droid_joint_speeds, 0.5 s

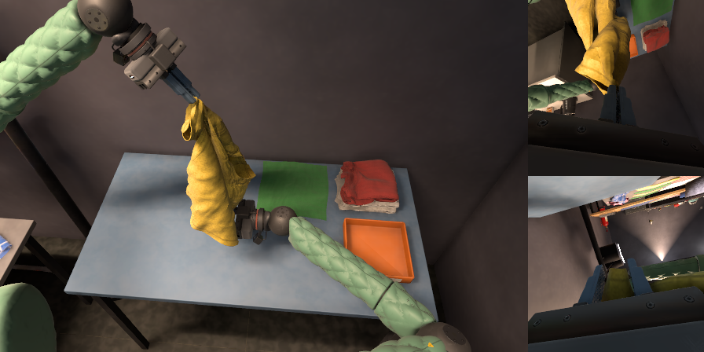R joints 40 58 -60 115 152 -38 87, 636 -112 161, 1 100 -4, -100 1 0, 37. L joints 95 22 -56 104 109 -87 -36, 630 -122 620, -6 -59 -80, 83 -48 29, 3. Torso joints 679. Base. Camera 44 -324 1097, 63 6 -77, 8 -100 -1

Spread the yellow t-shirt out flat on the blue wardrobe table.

[-0.12, -0.04, 0.15, 0.01, -0.12, -0.04, 0.10, 0.76, 0.00, 0.00, 0.00, 0.00, 0.00, 0.00, 0.00, 0.95, 0.000, 0.000, 0.000, 0.000]
